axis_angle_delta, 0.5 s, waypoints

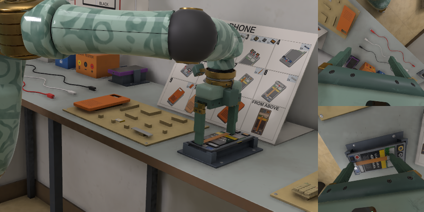R 496 -395 43, 0 0 -100, 100 -1 0, 104. L 485 241 307, 0 -1 -100, -40 92 -1, 110. Camera -375 -1072 429, 68 68 -29, 71 -70 4

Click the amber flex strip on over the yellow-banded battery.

right position: 0.0 0.0 -0.7; rotation: -0.34 -0.93 -0.09 0.1; gripper: 9.4
left position: 0.0 0.0 0.0
